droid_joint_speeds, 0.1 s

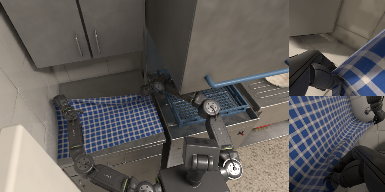R joints 110 7 -90 58 102 -64 -48, 639 57 214, 51 -17 -84, 4 98 -18, 0, tips 12 36 104, 18 43 106, 4 43 106, -11 38 102, -23 39 92. L joints 100 59 -97 57 2 -23 73, 723 591 237, 67 53 -52, -59 -3 -80, 0, tips 13 -38 104, 18 -43 106, 4 -36 104, -11 -38 102, -23 -40 92. Torso joints 562. Camera -178 266 1188, 63 -15 -76, -25 -97 -1

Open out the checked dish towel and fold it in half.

[0.01, 0.19, 0.09, 0.30, 0.20, -0.13, 0.29, 1.00, 0.000, 0.000, 0.000, 0.000, 0.000, 0.000, 0.000, 0.000, 0.000, 0.000, 0.000, 0.000, 0.000, 0.000, 0.000, 0.32, 0.69, -0.20, 1.02, 0.18, -0.33, -0.33, 1.00, 0.000, 0.000, 0.000, 0.000, 0.000, 0.000, 0.000, 0.000, 0.000, 0.000, 0.000, 0.000, 0.000, 0.000, 0.000, -0.002]
